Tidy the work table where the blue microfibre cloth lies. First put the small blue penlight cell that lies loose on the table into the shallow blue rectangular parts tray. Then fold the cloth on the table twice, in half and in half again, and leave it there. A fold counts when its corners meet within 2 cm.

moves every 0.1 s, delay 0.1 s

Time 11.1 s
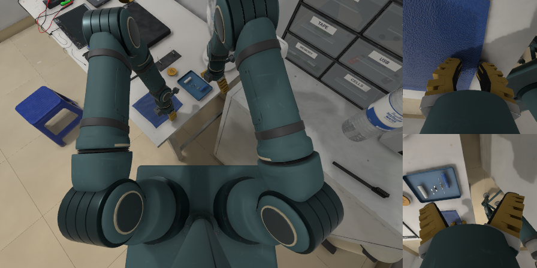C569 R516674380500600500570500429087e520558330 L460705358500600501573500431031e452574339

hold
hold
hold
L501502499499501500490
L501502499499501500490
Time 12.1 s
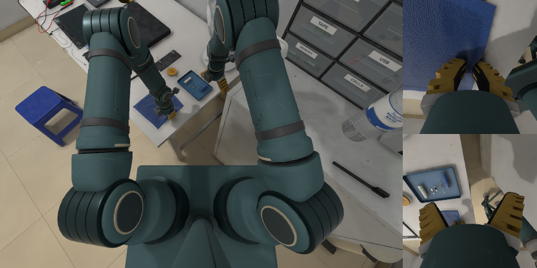C569 R516674380500600500570500429087e520558330 L460705358500600501572501431014e452574339

hold
L500502499500500500497
hold
hold
hold
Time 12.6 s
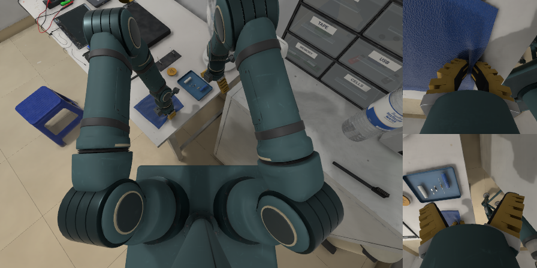C569 R516674380500600500570500429087e520558330 L460705358500600501572501431007e452574339

hold
hold
L499495500
L497484502499500499500
L493474506
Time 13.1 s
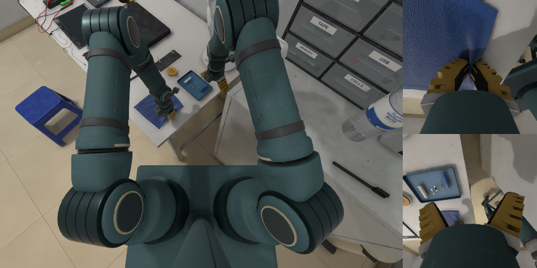C569 R516674380500600500570500429087e520558330 L460704358500600500572501431004e452574339

L489470510499499500500
L486471513
L483475516500499500500
L479483518500499500500
L476492521500499500500
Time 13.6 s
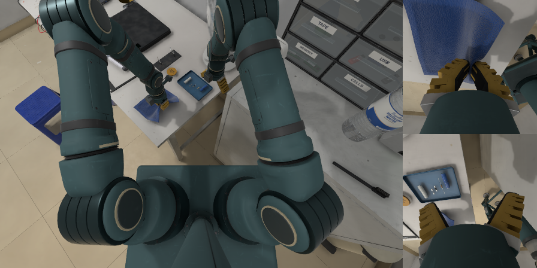C569 R516674380500600500570500429087e520558330 L453690364500600500573500432004e441563335

L475504521500499500500
L477514520500499500500
L480519518500499500500
L482519516500499500500
L484517514500499500500
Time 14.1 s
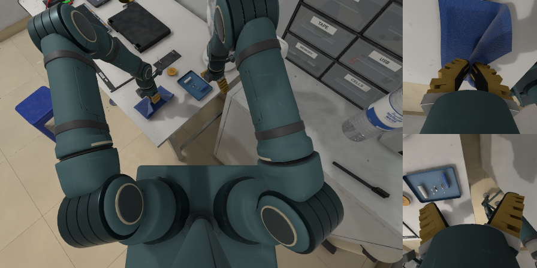C569 R516674380500600500570500429087e520558330 L441694375500600499574499433004e429571334

L486515512
L489513510
L489512509501499500500
L492508507
L496504504
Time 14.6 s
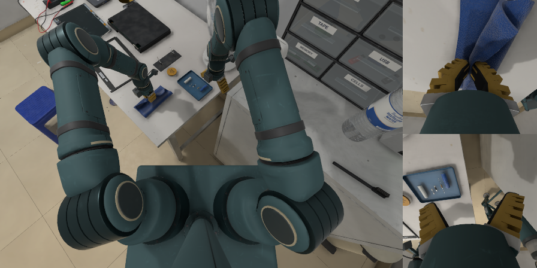C569 R516674380500600500570500429087e520558330 L434701380500600500575500434004e425581335

hold
hold
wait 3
L500500500500500500531
hold
hold
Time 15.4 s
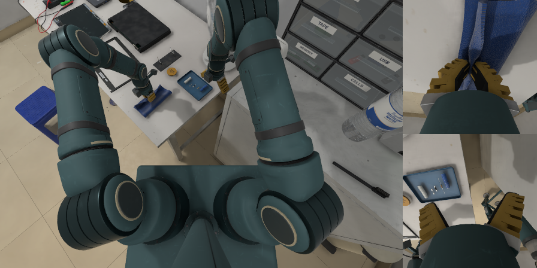C569 R516674380500600500570500429087e520558330 L434702381500600500575500434004e425583335

hold
hold
hold
L495499504
L488498511
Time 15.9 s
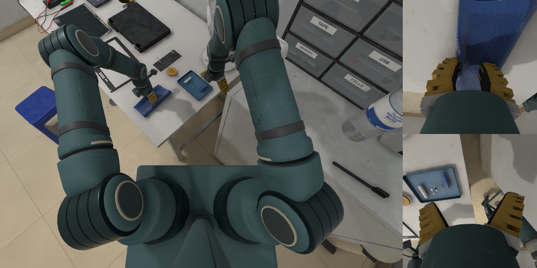C569 R516674380500600500570500429087e520558330 L434702381500600500575500434035e425583335

L484492515
L486481513
L494474509500497500500
L502476506500491501500
L510484505500482501500
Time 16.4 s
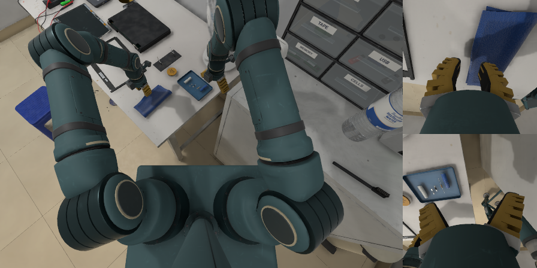C569 R516674380500600500570500429087e520558330 L428694387500600500577500437035e421581333

L515491505500472501500
L517497504499466502500
L519500505499463502500
L521502506500463502500
L521502506500462502500e523503506
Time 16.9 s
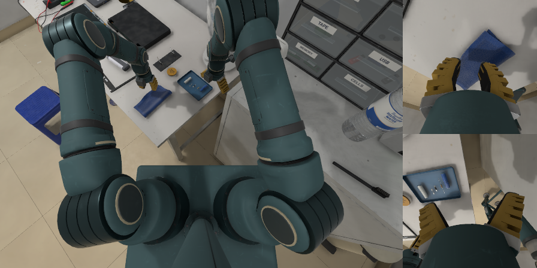C569 R516674380500600500570500429087e520558330 L437690389498600498599502486035e431577336

L521502506500462502500e525504506
L520502506500462502500e525504505
L521502506500464502500
L518502505500467502500
L515501504500472501500
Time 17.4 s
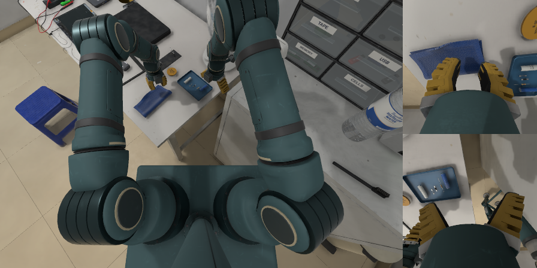C569 R516674380500600500570500429087e520558330 L448692393496600496586505551035e444579339

L511501503500480501500
L507501502500488501500
L504500501500494501500
L501500501500498500500
L500500500
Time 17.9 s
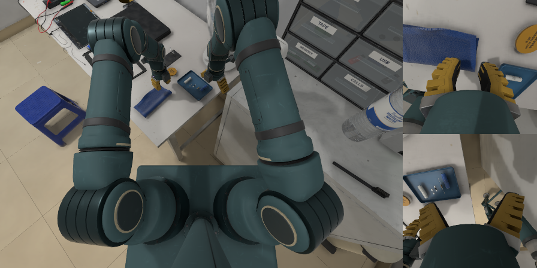C569 R516674380500600500570500429087e520558330 L452692394495600495569507572035e451580340

hold
hold
L500511499501500500500
L499522499
L499526498
L499521499
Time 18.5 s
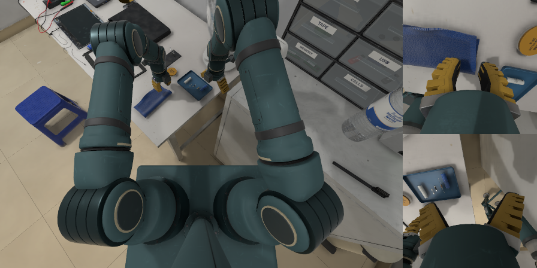C569 R516674380500600500570500429087e520558330 L452696393496600496569506572035e451584340

L499516499
L499513499
L500509500
L500506500
hold
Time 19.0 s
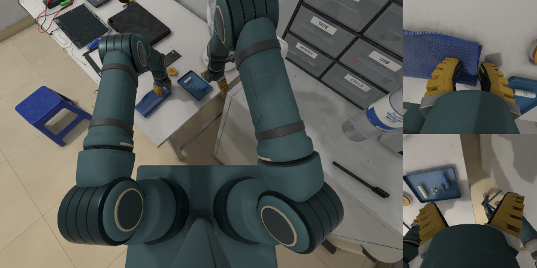C569 R516674380500600500570500429087e520558330 L451704393496600496569506572035e451591341

hold
L500502500501500500490
L500502500501500500490
L500502500500500500490
hold
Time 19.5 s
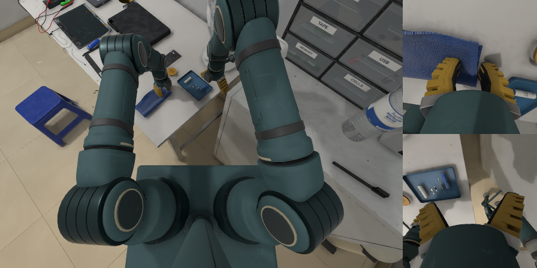C569 R516674380500600500570500429087e520558330 L451705393495600496569506572036e451591341

L500502500500500499490
L500502500501500499490
L500502500501500500490
L501502501500500500490
L501502501500500500490
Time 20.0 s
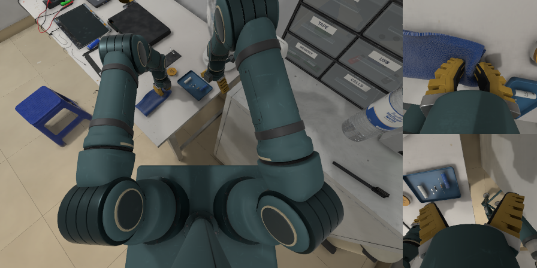C569 R516674380500600500570500429087e520558330 L451705393495600496569506572020e451591341

hold
L500502500500500499494
hold
L500502500500500500497
hold
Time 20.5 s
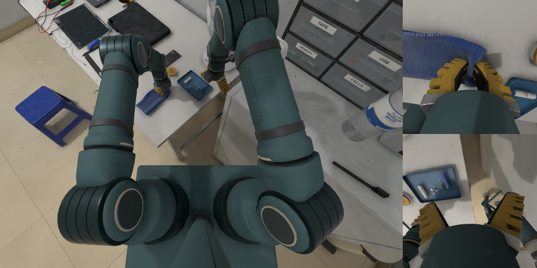C569 R516674380500600500570500429087e520558330 L451705393496600496569506572008e451592341

L500500499501500500500
L498490497502500498500
L495478494503500497500
L491470491503500497509
L489469487502500497500
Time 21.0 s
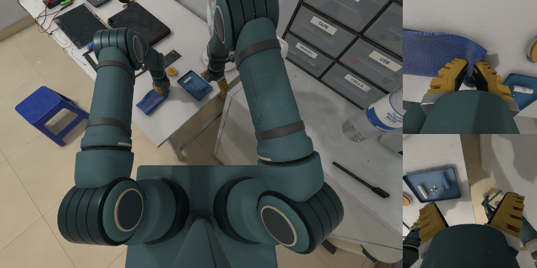C569 R516674380500600500570500429087e520558330 L451702392497600498569504572006e449585340

L485472483
L482479480500500499506
L478490477
L478503476
L479514477
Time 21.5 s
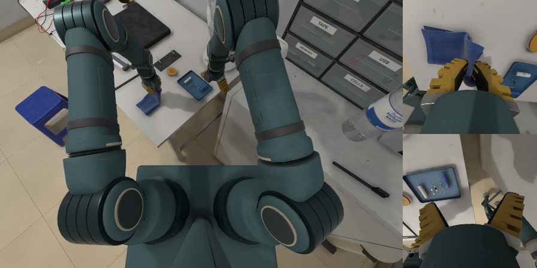C569 R516674380500600500570500429087e520558330 L442688383500600501569499572007e441569337

L481518480
L484517483
L487514486
L490513489
L491512490
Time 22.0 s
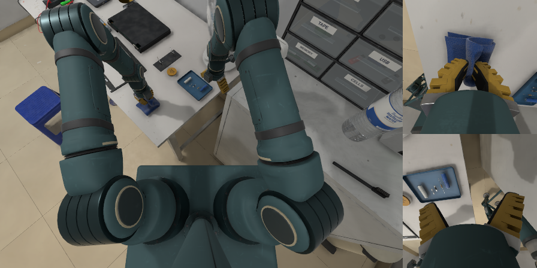C569 R516674380500600500570500429087e520558330 L433695373500600500569499573007e435571336

L494508494
hold
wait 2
L500500500500500500532
hold
hold
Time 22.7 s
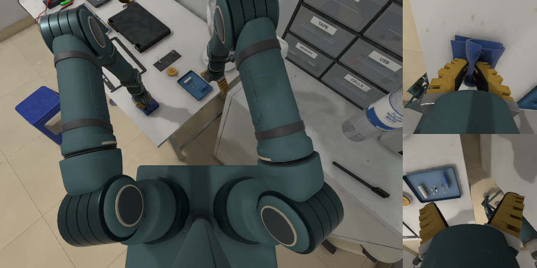C569 R516674380500600500570500429087e520558330 L430699370500600500569500573007e433573336

hold
hold
hold
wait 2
L495500496
L485499490
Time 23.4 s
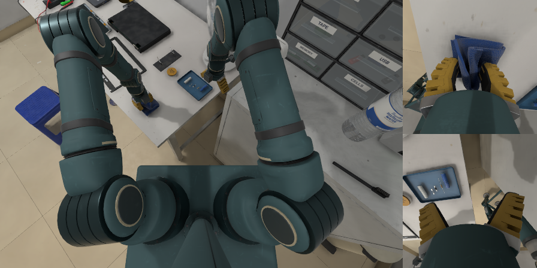C569 R516674380500600500570500429087e520558330 L430699370500600500569500573039e433573336

L480492487
L482481488
L490470490500500500508
L499464492
L508461492500500500533
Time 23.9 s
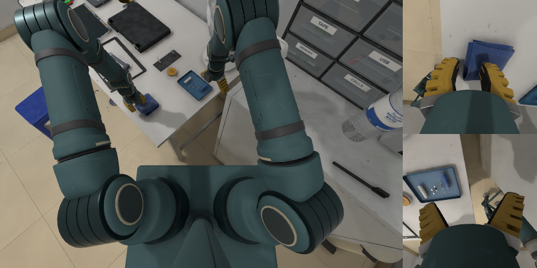C569 R516674380500600500570500429087e520558330 L423692365500600501569499572039e427565332

L515463491
L516468491500500500535
L515474492
L510484495
L505492498
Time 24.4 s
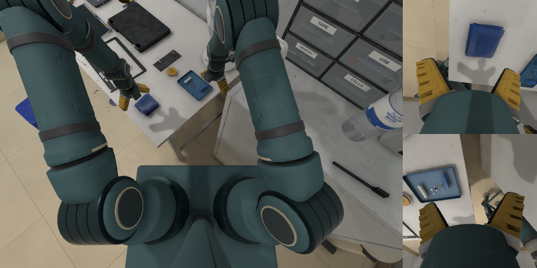C569 R516674380500600500570500429087e520558330 L429674360500600501569499572087e432548326

L502497499
hold
hold
hold
hold
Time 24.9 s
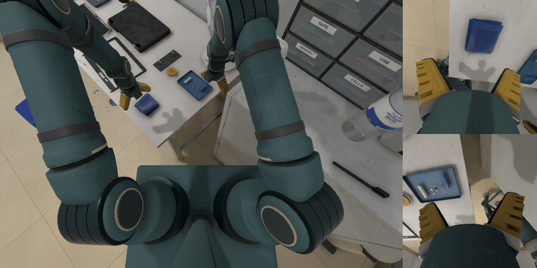C569 R516674380500600500570500429087e520558330 L431672359500600501569499572087e433546325

hold
hold
hold
hold
hold
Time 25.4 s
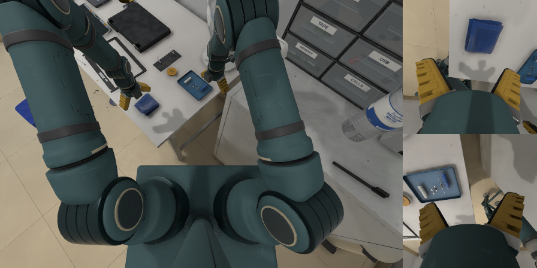C569 R516674380500600500570500429087e520558330 L431672360500600501569499572087e433546325

done
